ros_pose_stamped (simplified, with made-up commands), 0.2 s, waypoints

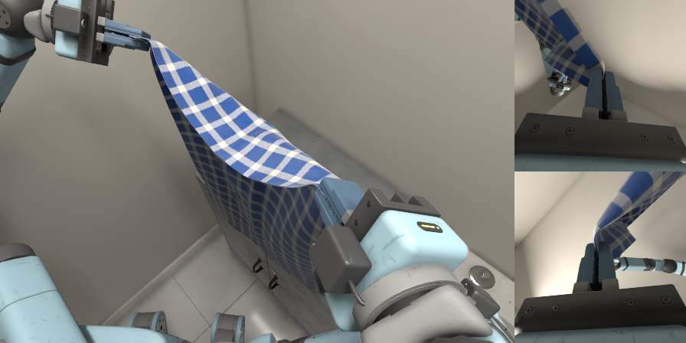R 215 -455 1579, 91 25 -34, -41 38 -83, 3. L 475 -194 1579, -12 -96 -24, 68 -25 69, 2. Camera 78 -403 1839, 54 9 -84, 4 -100 -8
right_pose: {position: {x: 0.2151, y: -0.4553, z: 1.5794}, orientation: {x: -0.510, y: 0.640, z: -0.227, w: 0.527}}
right_gripper: {position: 0.0029}
left_pose: {position: {x: 0.4752, y: -0.1939, z: 1.5794}, orientation: {x: 0.745, y: 0.256, z: -0.268, w: 0.554}}
left_gripper: {position: 0.0024}

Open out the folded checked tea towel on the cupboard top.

right_pose: {position: {x: 0.2157, y: -0.4555, z: 1.5793}, orientation: {x: -0.510, y: 0.640, z: -0.228, w: 0.527}}
right_gripper: {position: 0.0045}
left_pose: {position: {x: 0.4748, y: -0.1938, z: 1.5789}, orientation: {x: 0.745, y: 0.254, z: -0.269, w: 0.556}}
left_gripper: {position: 0.0000}
